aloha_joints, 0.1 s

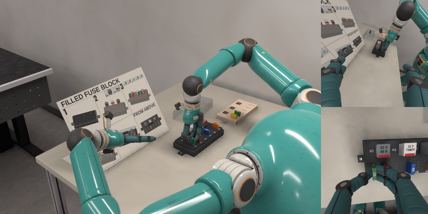R joints 138 44 -91 110 -73 82 -3, 422 -9 67, 7 -8 -99, 7 -99 8, 3, tips 0 -11 144, 12 9 146, -12 9 146. L joints 18 91 27 107 147 -69 45, 439 270 195, 18 -88 -44, -94 -29 19, 126, tips 0 75 145, 12 -74 147, -12 -74 147. Torso joints 372. Base. Camera -332 859 814, 64 -60 -47, -70 -72 -4
[0.318, 1.596, 0.476, 1.873, 2.571, -1.197, 0.779, 1.00, 0.000, 0.075, 0.145, 0.012, -0.074, 0.147, -0.012, -0.074, 0.147, 2.405, 0.777, -1.580, 1.919, -1.278, 1.423, -0.048, 0.02, 0.000, -0.011, 0.144, 0.012, 0.009, 0.146, -0.012, 0.009, 0.146, 0.372, 0.000, 0.000, 0.000]

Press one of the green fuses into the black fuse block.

[0.319, 1.597, 0.475, 1.872, 2.572, -1.197, 0.778, 1.00, 0.000, 0.075, 0.145, 0.012, -0.074, 0.147, -0.012, -0.074, 0.147, 2.397, 0.774, -1.585, 1.922, -1.287, 1.416, -0.043, 0.00, 0.000, 0.009, 0.134, 0.012, -0.006, 0.139, -0.012, -0.007, 0.139, 0.372, 0.000, 0.000, 0.000]
